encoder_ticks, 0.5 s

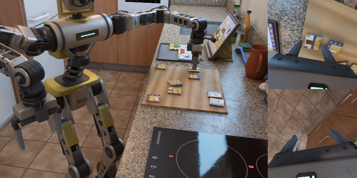R joints -32 118 22 101 111 -73 21, 410 -396 72, 0 0 -100, 0 100 0, 110. L joints 92 89 -90 102 -90 92 51, 359 476 44, 0 0 -100, 63 -78 0, 67. Torso joints 399. Base. Camera 1072 -652 584, -63 62 -47, 69 72 1
1679,3393,2302,3202,3315,1215,2292,110,3097,3063,1022,3207,1029,3095,2633,67,399,0,0,2048

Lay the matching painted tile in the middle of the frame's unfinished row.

1679,3393,2302,3202,3315,1215,2292,110,3080,3061,1011,3201,1023,3068,2629,67,399,0,0,2048
